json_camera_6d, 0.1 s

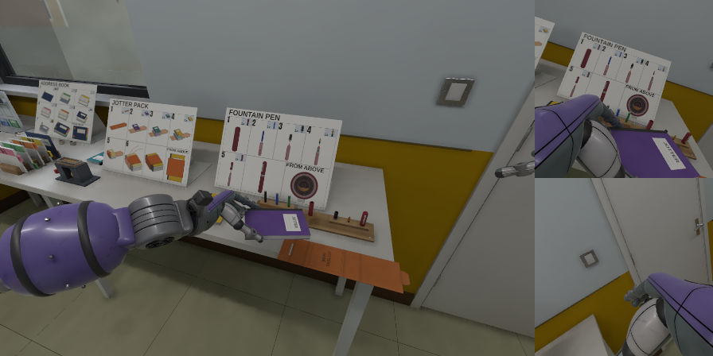R 412 -22 387, -36 9 93, 90 -24 37, 96, tips 15 -12 123, 21 105 124, 4 106 126, -13 107 122. L -26 95 541, 77 49 41, 9 55 -83, 58, tips 16 2 125, 15 -97 126, 7 -45 62, -10 -43 56. Base. Head 19 33. Camera 530, 0 -84 -54
{"right": {"position": [0.412, -0.022, 0.387], "rotation": [-0.256, -0.967, -0.007, 0.897, -0.240, 0.372], "gripper": 0.096, "thumb": [0.015, -0.012, 0.123], "index": [0.021, 0.105, 0.124], "middle": [0.004, 0.106, 0.126], "ring": [-0.013, 0.107, 0.122]}, "left": {"position": [-0.026, 0.095, 0.541], "rotation": [0.633, -0.672, -0.384, 0.088, 0.555, -0.827], "gripper": 0.058, "thumb": [0.016, 0.002, 0.125], "index": [0.015, -0.097, 0.126], "middle": [0.007, -0.045, 0.062], "ring": [-0.010, -0.043, 0.056]}, "base": [0.000, 0.000, 0.000], "head": [0.327, 0.568]}

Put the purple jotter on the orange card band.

{"right": {"position": [0.412, -0.022, 0.387], "rotation": [-0.256, -0.967, -0.007, 0.897, -0.240, 0.372], "gripper": 0.096, "thumb": [0.016, -0.012, 0.123], "index": [0.021, 0.106, 0.124], "middle": [0.004, 0.106, 0.126], "ring": [-0.012, 0.107, 0.122]}, "left": {"position": [0.000, 0.105, 0.544], "rotation": [0.610, -0.735, -0.295, 0.260, 0.537, -0.802], "gripper": 0.042, "thumb": [0.019, -0.039, 0.122], "index": [0.017, -0.057, 0.126], "middle": [0.007, -0.045, 0.063], "ring": [-0.010, -0.042, 0.056]}, "base": [0.000, 0.000, 0.000], "head": [0.327, 0.568]}
